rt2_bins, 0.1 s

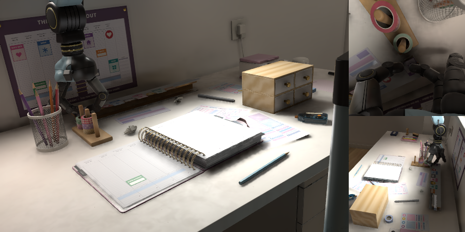R 752 -124 36, 1 0 -100, 75 66 1, 10, tips 0 -19 158, 30 111 168, 0 14 158, -30 112 168. Base. Camera -101 385 361, 65 -68 -36, -74 -66 -9

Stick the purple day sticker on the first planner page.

0 128 128 129 128 128 128 243 128 128 128 128 128 128 128 127 128 128 128 128 128 128 128
